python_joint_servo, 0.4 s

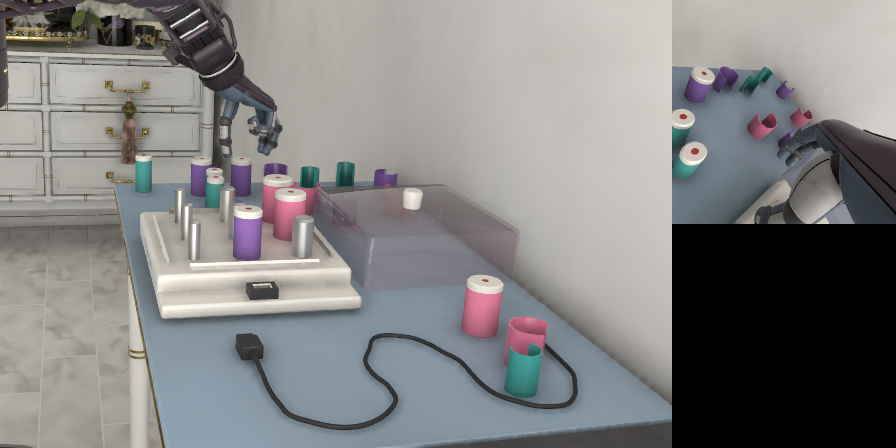R joints 108 26 -115 115 62 -47 66, 474 35 127, 0 -1 -100, 79 61 0, 50, tips 13 8 104, 20 70 105, 6 70 105, -9 34 55, -18 33 50. Torso joints 590. Base. Camera 579 -1242 418, 3 95 -30, 100 -1 7
arm.servo_j([1.881, 0.446, -2.004, 2.000, 1.080, -0.826, 1.156])
arm.gripper.move(0.050)
arm.move_thumb(0.013, 0.008, 0.104)
arm.move_index(0.020, 0.070, 0.105)
arm.move_middle(0.006, 0.070, 0.105)
arm.move_ring(-0.009, 0.034, 0.055)
arm.move_little(-0.018, 0.033, 0.050)
torso.move(0.590)
base.move(0.000, 0.000, 0.000)

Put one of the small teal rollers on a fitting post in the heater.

arm.servo_j([1.815, 0.196, -1.943, 1.986, 0.985, -0.938, 1.379])
arm.move_thumb(0.013, 0.007, 0.104)
arm.move_index(0.020, 0.071, 0.105)
arm.move_middle(0.006, 0.071, 0.105)
